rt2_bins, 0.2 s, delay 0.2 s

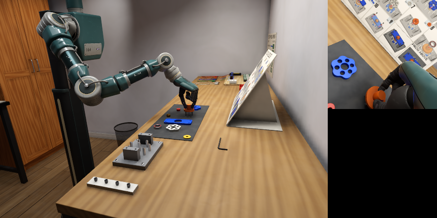R 610 -15 49, -1 -1 -100, 97 23 -1, 7, tips 15 31 124, 16 60 125, 7 45 63, -10 42 56, -22 41 51. Base. Camera 832 -896 318, -35 89 -30, 94 35 -6

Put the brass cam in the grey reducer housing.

0 128 128 128 128 128 128 223 128 124 129 127 132 129 128 128 128 128 127 128 128 128 128 128 128 128
